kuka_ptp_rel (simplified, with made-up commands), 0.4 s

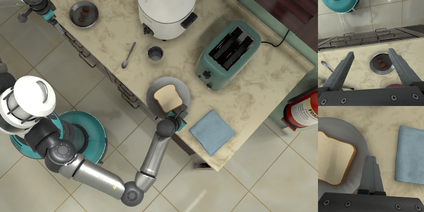R joints 57 75 -57 102 -113 62 26, 496 -363 822, 56 1 -83, 4 -100 1, 0. L joints 124 65 -96 110 -68 108 -133, 335 262 988, 0 0 -100, 0 100 0, 80. Torso joints 100. Camera 239 -454 2188, 14 14 -98, 72 -69 1

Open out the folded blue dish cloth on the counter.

R: PTP_REL {A1 0.01, A2 -0.34, A3 -0.03, A4 0.91, A5 -0.78, A6 0.49, A7 1.24}
L: PTP_REL {A1 0.02, A2 0.30, A3 0.10, A4 0.02, A5 -0.05, A6 0.20, A7 -0.22}
